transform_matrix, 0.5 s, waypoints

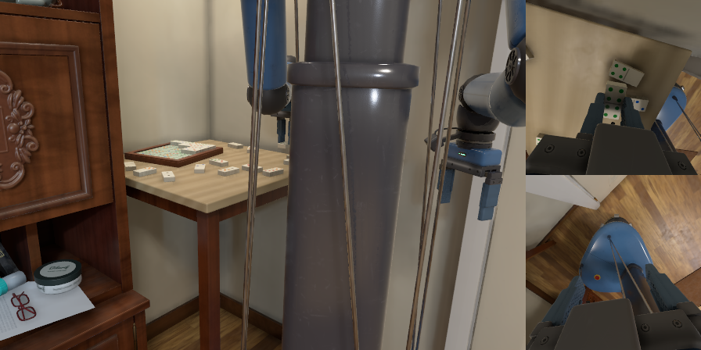R 154 -210 813, 0 0 -100, -76 -65 0, 94. L 515 270 851, 0 -1 -100, -28 -96 1, 28. Base. Camera -712 -74 1078, 91 31 -26, 33 -94 2
right matrix: 0.647 -0.762 -0.002 0.154 -0.762 -0.647 0.001 -0.210 -0.002 0.000 -1.000 0.813; gripper: 0.094
left matrix: 0.959 -0.283 0.001 0.515 -0.283 -0.959 -0.009 0.270 0.004 0.008 -1.000 0.851; gripper: 0.028
base: 0.000 0.000 0.000

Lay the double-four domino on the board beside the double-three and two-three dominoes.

left matrix: 0.980 -0.201 -0.004 0.477 -0.201 -0.980 0.002 0.459 -0.004 -0.001 -1.000 0.851; gripper: 0.022
